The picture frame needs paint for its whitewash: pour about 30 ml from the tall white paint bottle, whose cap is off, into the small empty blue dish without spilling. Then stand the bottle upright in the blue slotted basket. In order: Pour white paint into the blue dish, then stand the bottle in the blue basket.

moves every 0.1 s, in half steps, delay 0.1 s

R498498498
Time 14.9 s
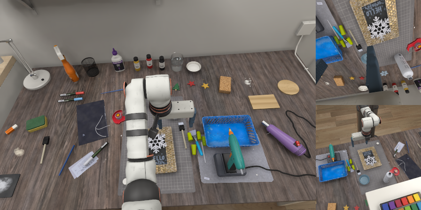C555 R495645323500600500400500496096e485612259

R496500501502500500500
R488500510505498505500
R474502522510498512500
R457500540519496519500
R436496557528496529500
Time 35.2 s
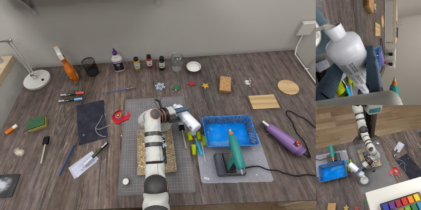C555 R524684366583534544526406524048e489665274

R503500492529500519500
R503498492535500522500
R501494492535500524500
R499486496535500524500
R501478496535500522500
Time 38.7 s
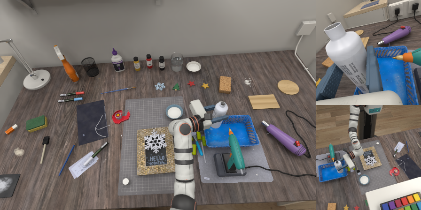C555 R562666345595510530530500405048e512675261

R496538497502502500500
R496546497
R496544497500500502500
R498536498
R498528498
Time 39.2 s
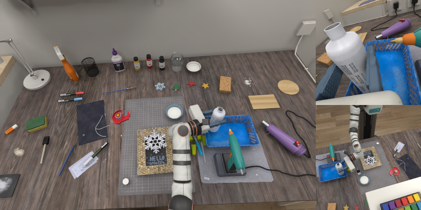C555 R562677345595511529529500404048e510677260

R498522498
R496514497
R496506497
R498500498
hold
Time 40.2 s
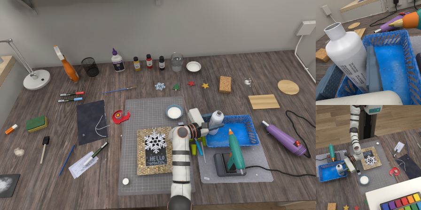C555 R562683345595511529529500404048e509677260

hold
R498498498500500498526
hold
hold
hold
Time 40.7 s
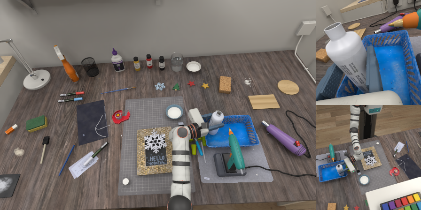C555 R562683345595510529529500404050e509677260

hold
hold
R498498498
R491494493
R482490487
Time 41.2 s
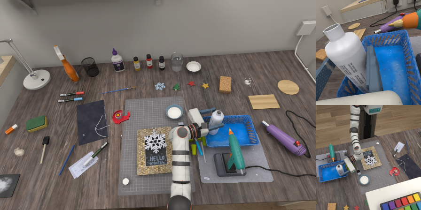C555 R562683345595510529529500404074e509677260

R464482484
R449476480
R435472477
R427472476
R430474479
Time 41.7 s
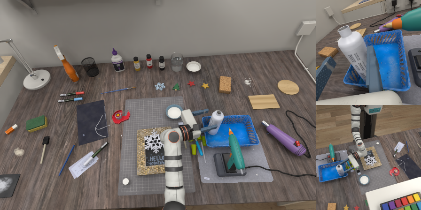C555 R553679341595511530530500405074e503682256

R442476483
R462484486
R477490490
R488494496
hold
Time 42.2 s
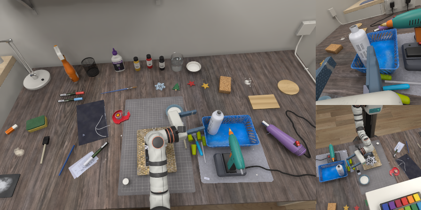C555 R538674336595511530530500405074e492684253

hold
hold
R496498497
hold
hold
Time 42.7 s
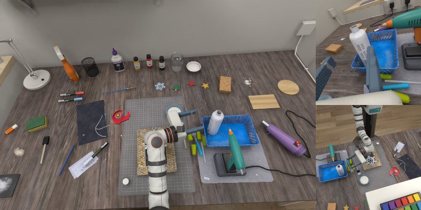C555 R538673336595510529529500404074e491684253

hold
hold
hold
hold
hold
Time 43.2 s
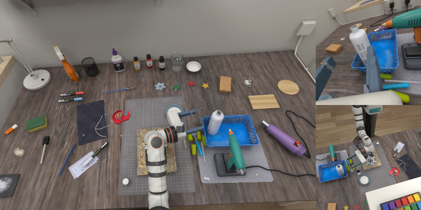C555 R537673336595510529529500404074e491684253

hold
hold
hold
hold
hold
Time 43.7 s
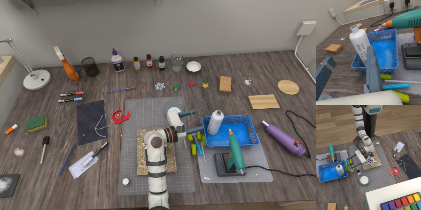C555 R537673336595510529529500404074e491684253

hold
hold
hold
hold
hold
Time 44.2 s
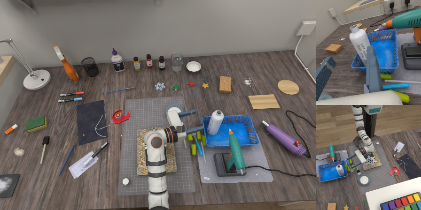C555 R537673336595510529529500404074e491684253

done
